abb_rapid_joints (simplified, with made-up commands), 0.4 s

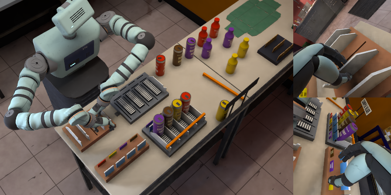R joints 87 71 -51 98 127 -82 12, 552 -179 182, 0 0 -100, 52 85 0, 46, tips 13 10 104, 20 68 105, 5 69 105. L joints 118 30 -97 99 118 -35 5, 416 -138 64, 0 0 -100, 0 100 0, 19, tips 12 -24 104, 20 -55 105, 5 -55 105. Torso joints 178. Base. Camera 1225 -534 1511, -42 38 -82, 68 74 0
T_ROB_R: MoveAbsJ [86.9,71.1,-51.2,98.0,127.4,-81.7,12.5], v10, fine, tool0;
T_ROB_R: g_MoveTo 46.4;
T_ROB_R: Set_thumb [12.5,9.7,104.5];
T_ROB_R: Set_index [19.7,68.3,105.1];
T_ROB_R: Set_middle [5.4,69.2,104.9];
T_ROB_L: MoveAbsJ [118.4,29.8,-97.3,98.7,118.1,-35.0,4.6], v10, fine, tool0;
T_ROB_L: g_MoveTo 18.7;
T_ROB_L: Set_thumb [12.3,-23.7,103.9];
T_ROB_L: Set_index [19.6,-54.9,105.1];
T_ROB_L: Set_middle [5.1,-55.3,104.7];
Set_torso [177.6];
Set_base [0.0,0.0,0.0];

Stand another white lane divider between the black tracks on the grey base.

T_ROB_R: g_MoveTo 46.6;
T_ROB_R: Set_thumb [12.1,9.4,104.5];
T_ROB_R: Set_index [19.7,68.1,105.1];
T_ROB_R: Set_middle [5.3,69.7,104.9];
T_ROB_L: MoveAbsJ [118.5,30.2,-97.4,99.1,118.0,-34.9,4.7], v10, fine, tool0;
T_ROB_L: g_MoveTo 18.6;
T_ROB_L: Set_thumb [12.4,-23.5,104.0];
Set_base [0.0,-0.1,0.0];
